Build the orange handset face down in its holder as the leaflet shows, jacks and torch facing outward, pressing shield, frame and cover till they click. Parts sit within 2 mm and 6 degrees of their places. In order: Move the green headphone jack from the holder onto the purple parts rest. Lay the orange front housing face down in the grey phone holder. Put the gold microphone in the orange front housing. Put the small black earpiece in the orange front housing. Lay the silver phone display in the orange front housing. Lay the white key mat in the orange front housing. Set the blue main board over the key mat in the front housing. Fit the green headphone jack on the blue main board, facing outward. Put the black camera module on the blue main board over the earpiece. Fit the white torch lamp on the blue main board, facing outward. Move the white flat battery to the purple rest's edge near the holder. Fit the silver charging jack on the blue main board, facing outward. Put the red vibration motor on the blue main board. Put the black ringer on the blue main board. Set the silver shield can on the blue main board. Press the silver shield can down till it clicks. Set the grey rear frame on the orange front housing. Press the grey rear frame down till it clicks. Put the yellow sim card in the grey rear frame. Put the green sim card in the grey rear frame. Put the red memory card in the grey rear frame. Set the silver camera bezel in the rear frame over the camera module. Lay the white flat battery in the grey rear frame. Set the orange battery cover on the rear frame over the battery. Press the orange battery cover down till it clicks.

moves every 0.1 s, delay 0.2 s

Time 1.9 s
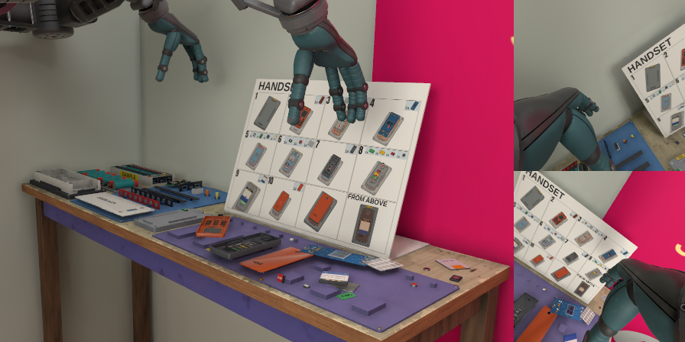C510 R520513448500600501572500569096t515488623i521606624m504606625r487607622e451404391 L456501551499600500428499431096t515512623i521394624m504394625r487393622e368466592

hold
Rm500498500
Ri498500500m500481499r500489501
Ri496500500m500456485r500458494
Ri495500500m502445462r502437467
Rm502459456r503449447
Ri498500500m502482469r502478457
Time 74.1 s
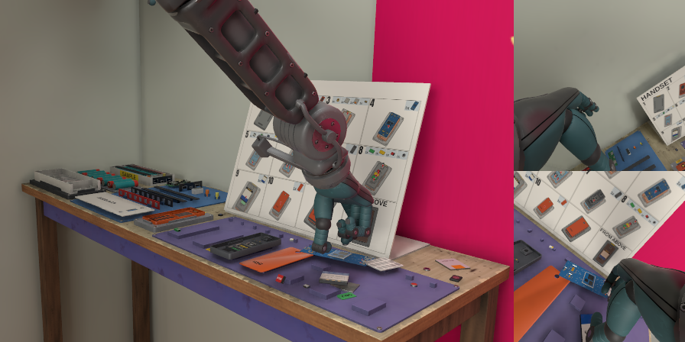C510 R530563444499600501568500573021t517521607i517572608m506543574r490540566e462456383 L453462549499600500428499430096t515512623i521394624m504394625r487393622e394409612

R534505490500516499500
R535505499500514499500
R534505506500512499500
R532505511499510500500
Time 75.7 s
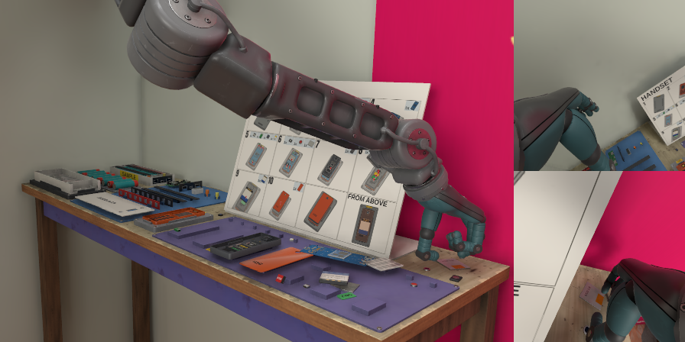C510 R577570457501600502596498526021t517521607i517572608m506543574r490540566e474488418 L453462549499600500428499430096t515512623i521394624m504394625r487393622e394409612

hold
hold
hold
R500503500505500501500
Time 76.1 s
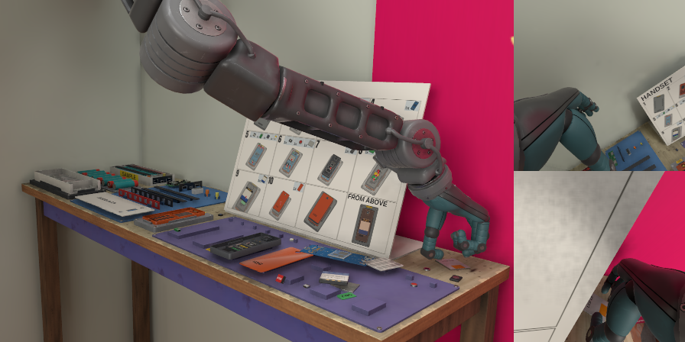C510 R579570460501600501597498524021t517521607i517572608m506543574r490540566e476489422 L453462549499600500428499430096t515512623i521394624m504394625r487393622e394409612

R500505499510499502500
R501505498512499503500
R501504498511499503500
R501505500508500502500
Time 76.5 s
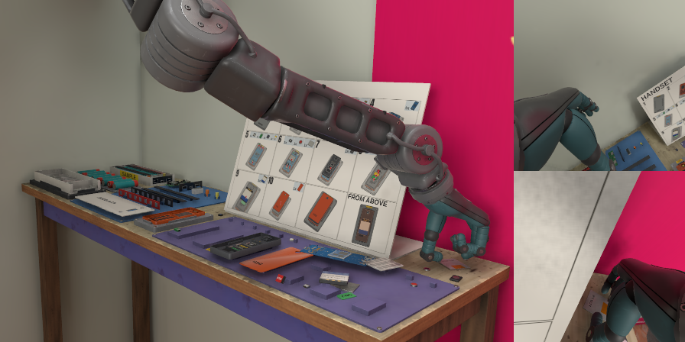C510 R579571460500600508597498525021t517521607i517572608m506543574r490540566e477488421 L453462549499600500428499430096t515512623i521394624m504394625r487393622e394409612

R500505500
R500504500
hold
hold
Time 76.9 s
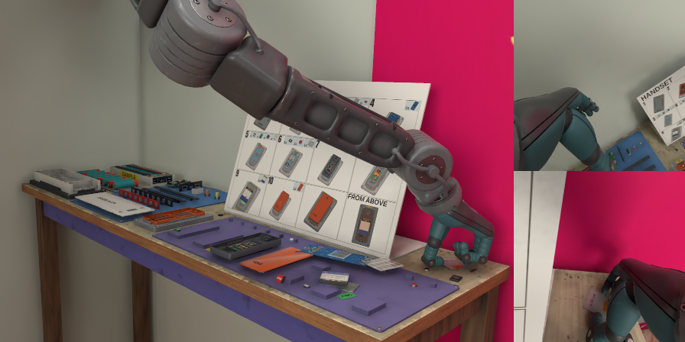C510 R579573460497598519597498525021t517521607i517572608m506543574r490540566e479487422 L453462549499600500428499430096t515512623i521394624m504394625r487393622e394409612

hold
Rt500505500i500495500
hold
Ri501495500
Rt499500500i500499499
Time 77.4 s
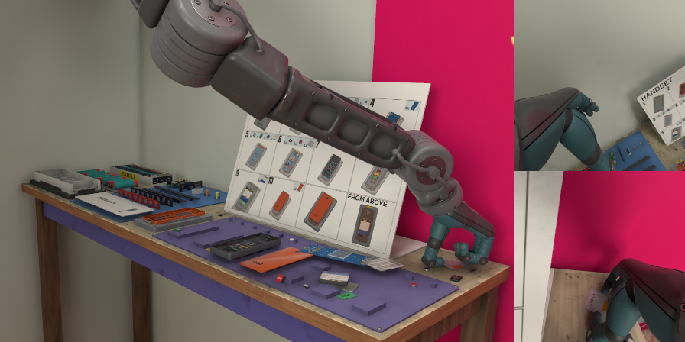C510 R579573460497598519597498525019t517523606i517570608m506543574r490540566e480487422 L453462549499600500428499430096t515512623i521394624m504394625r487393622e394409612

Rt500502499i501497498m500500499r500500499
Rt500505498i501494497m500500497r500500497
Rt500505499
Rt500505499m500500497r500500497
R499500501m500500497r500500497
R499498501i501494498m500500497
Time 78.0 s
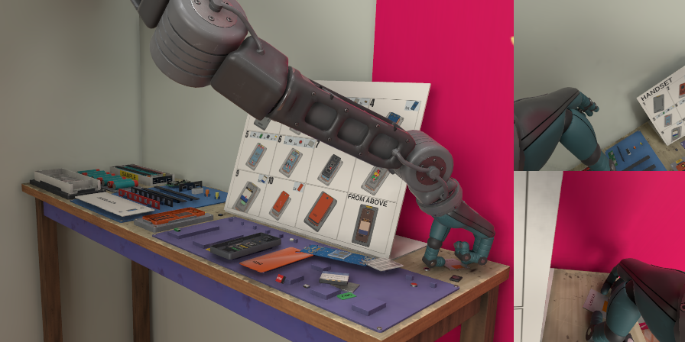C510 R579573460497598519597498525018t517523606i517569608m507544572r490540563e480487422 L453462549499600500428499430096t515512623i521394624m504394625r487393622e394409612

R499493500m500500497r500500497
R500487500m500500497r500501497
R501487499t499503499i500497499m500500497
R501492500t500502499m500501498r500502499
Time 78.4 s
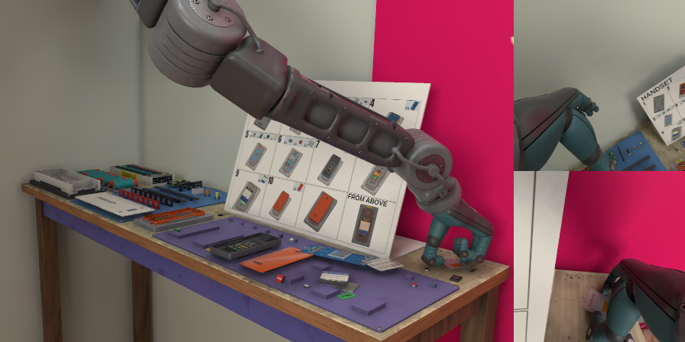C510 R579571460497598519597498525018t517523607i517569608m507544568r490540559e479487420 L453462549499600500428499430096t515512623i521394624m504394625r487393622e394409612

Rm500501500r500501501
Rm500500501
Rm500500502r500499502
R496499497
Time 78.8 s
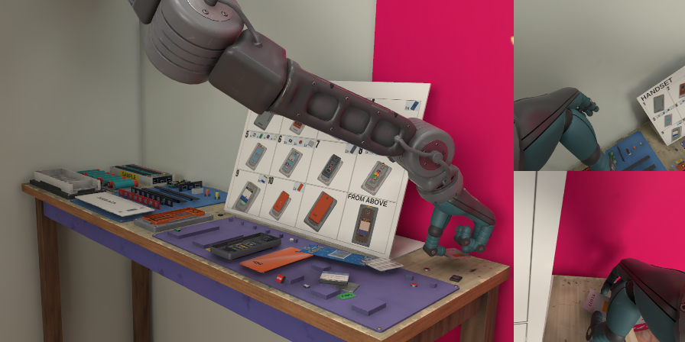C510 R579569460497598519597498525019t517523607i517569608m507544565r490542558e478486419 L453462549499600500428499430096t515512623i521394624m504394625r487393622e394409612

R491497490
R485496483
R481496479500499500500
R478495478
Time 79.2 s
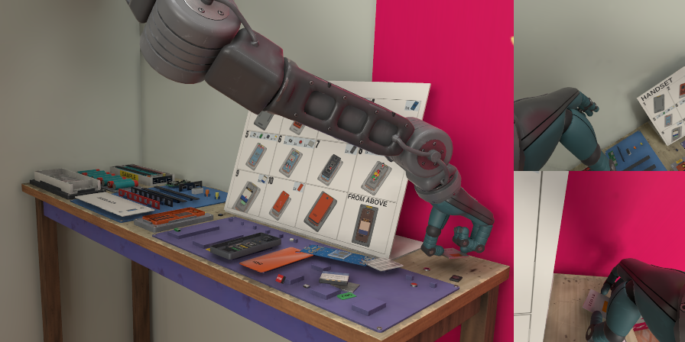C510 R576568457497598519597498525019t517523607i517569608m507544567r490541560e475485414 L453462549499600500428499430096t515512623i521394624m504394625r487393622e394409612

R476495478
R474495479
R472496481
R470496484501499500500
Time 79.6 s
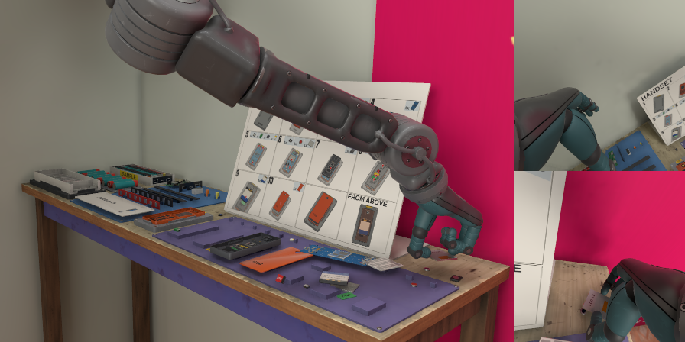C510 R569566449497598519597498526019t517523607i517569608m507544567r490541560e469483406 L453462549499600500428499430096t515512623i521394624m504394625r487393622e394409612

R467496488
R464496495
R462497504500499501500
R463497514500498501500i500497500
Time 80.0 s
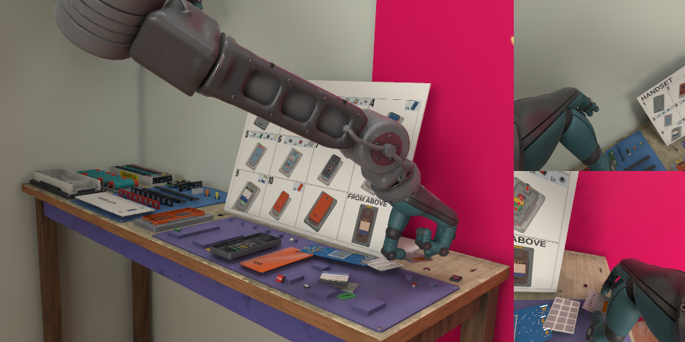C510 R556564442497598519596498527019t517523607i517569608m507544567r490541560e458479397 L453462549499600500428499430096t515512623i521394624m504394625r487393622e394409612

R465497524501498500500
R466498532501498500500
R467499538
R468500541500498501500
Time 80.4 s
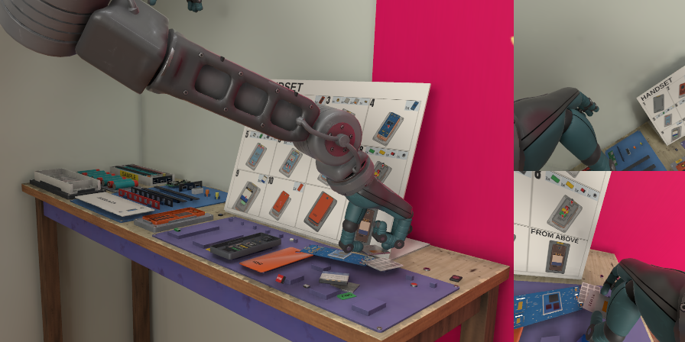C510 R541563447496598519596498529019t517523607i517569608m507544567r490541560e445480395 L453462548499600500428499430096t515512623i521394624m504394625r487393622e394409612

R468500544
R466500545501498500500
R463500546501498500500
R458501543501498501500
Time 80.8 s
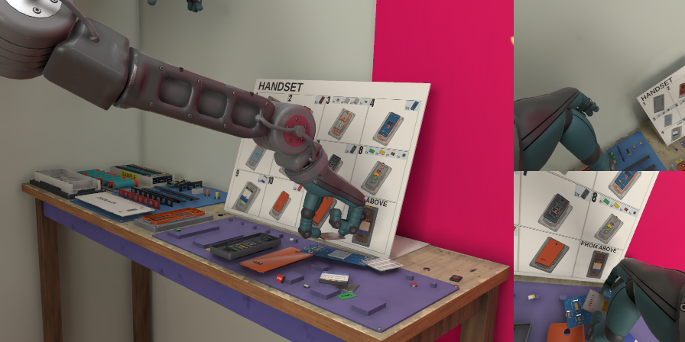C510 R527562463495598520595498531019t517523607i517569609m507544567r490541560e432486402 L453462549499600500428499430096t515512623i521394624m504394625r487393622e394409612

R454501541501498501500e472503514
R450503538501498500500e479495502
R446504534500498500500e484490494
R442505530501497500500t500503498i501496498e486488491
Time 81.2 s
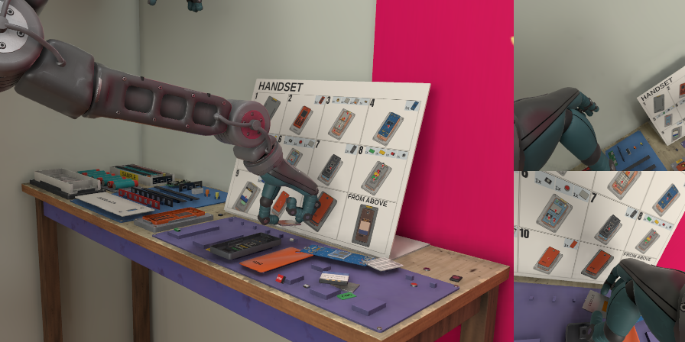C510 R510562481494598521594498533019t517523607i517569609m507544567r490541560e419491410 L453462549499600500428499430096t515512623i521394624m504394625r487393622e394409612

R440508527t499503498m500500499r500501499e486488492
R445510522501498501500t499504498i501495498m500500498r500501498e489491494
R456512517501498501500t499503499m500500497e494495497
R472510510t500502499i501496498m500500499e498498498
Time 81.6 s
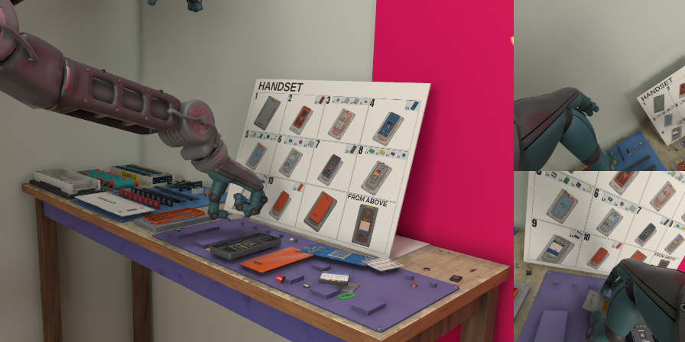C510 R486565494494598521593498536018t517524606i517570608m507544567r490541560e413486408 L453462549499600500428499430096t515512623i521394624m504394625r487393622e394409612

R487505504500499500500t500501499e500499499
Rm500500502r500500501e501500500
R501500500i500497499
Rr500499502
